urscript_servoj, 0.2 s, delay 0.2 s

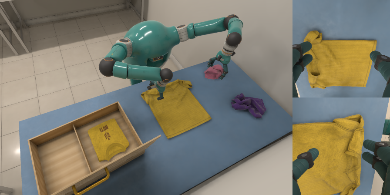R joints 133 67 -92 109 -55 90 65, 410 -141 159, -27 -1 -96, -96 -2 27, 74, tips 0 -47 145, 12 44 146, -12 44 147. L joints 144 80 -91 99 -62 99 50, 480 243 274, 1 -1 -100, 100 0 1, 98, tips 0 58 146, 12 -57 147, -12 -58 146. Torso joints 383. Base. Camera 958 -516 1030, -50 28 -82, 42 91 5
servoj([2.3247, 1.1630, -1.6059, 1.8973, -0.9595, 1.5667, 1.1413]) # right
rq_move(106) # right
set_thumb([0.000, -0.047, 0.145]) # right
set_index([0.012, 0.044, 0.146]) # right
set_middle([-0.012, 0.044, 0.147]) # right
servoj([2.5184, 1.3954, -1.5944, 1.7291, -1.0758, 1.7355, 0.8721]) # left
rq_move(56) # left
set_thumb([0.000, 0.058, 0.146]) # left
set_index([0.012, -0.057, 0.147]) # left
set_middle([-0.012, -0.058, 0.146]) # left
set_torso([0.383])
set_base([0.000, 0.000, 0.0000])

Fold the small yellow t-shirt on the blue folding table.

servoj([2.2421, 1.0482, -1.6206, 1.9075, -0.9368, 1.4858, 1.2116]) # right
rq_move(129) # right
set_thumb([0.000, -0.041, 0.145]) # right
set_index([0.012, 0.037, 0.146]) # right
set_middle([-0.012, 0.037, 0.147]) # right
set_base([0.000, 0.000, -0.0001])
